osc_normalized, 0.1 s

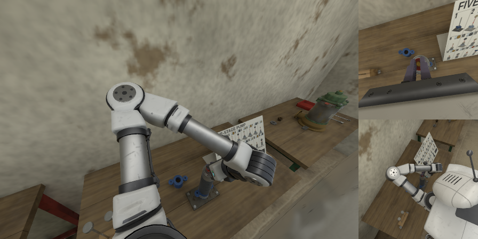R 433 -274 286, 57 0 -82, 0 -100 0, 12. Base. Camera 248 -38 735, 71 -35 -61, -44 -90 0

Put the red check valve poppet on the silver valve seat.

[-0.002, -0.001, -0.023, 0.000, 0.000, 0.000, 1.00, 0.000, 0.000, 0.000]
